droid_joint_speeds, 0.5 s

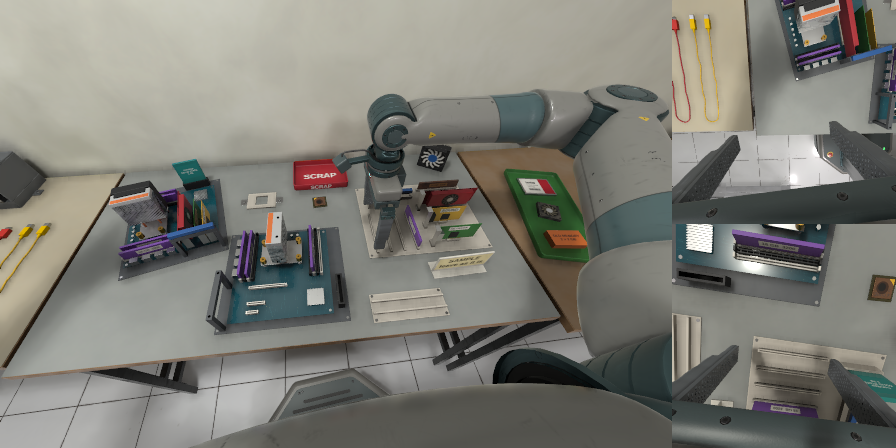R joints 87 43 -90 125 -93 90 -3, 491 -183 82, 0 -1 -100, 100 -10 1, 128. L joints -2 116 14 114 -62 89 -151, 426 492 307, 0 0 -100, 3 -100 0, 128. Torso joints 627. Base. Head -12 52. Camera 128 -14 565, 60 -12 -79, -20 -98 0

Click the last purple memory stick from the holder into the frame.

[-0.07, 0.41, -0.02, -0.08, -0.06, -0.10, -0.49, 0.00, -0.01, 0.00, 0.00, 0.00, 0.00, 0.00, 0.00, 0.00, 0.002, 0.000, 0.000, 0.000, 0.00, 0.00]
